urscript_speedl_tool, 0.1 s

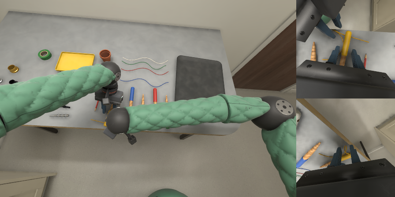R -107 646 151, -23 96 14, -53 0 -85, 26. L -138 643 218, -10 88 -46, -98 0 22, 38. Camera 672, 7 91 41, 100 -7 0

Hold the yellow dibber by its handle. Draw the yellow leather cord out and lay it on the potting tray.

speedl(in_tool([-0.001, 0.004, 0.027, 0.00, 0.00, 0.00]), a=5) # right
rq_move(195) # right
speedl(in_tool([0.003, -0.001, 0.026, 0.00, 0.00, 0.00]), a=5) # left
rq_move(167) # left
